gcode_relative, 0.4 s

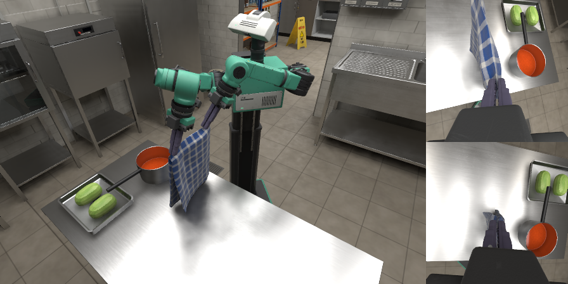R 515 -405 336, 7 -31 -95, -69 -70 18, 2. L 385 -286 338, 5 -52 -85, -73 -60 33, 4. Camera 1131 -335 831, -79 8 -61, 13 99 -4

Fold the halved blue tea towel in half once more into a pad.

T1 G91 G1 X59.4 Y66.0 Z-40.4 A3.6 B-2.9 C1.4 S0.0
T2 G91 G1 X57.0 Y65.6 Z-40.3 A7.0 B-6.2 C3.9 S0.0
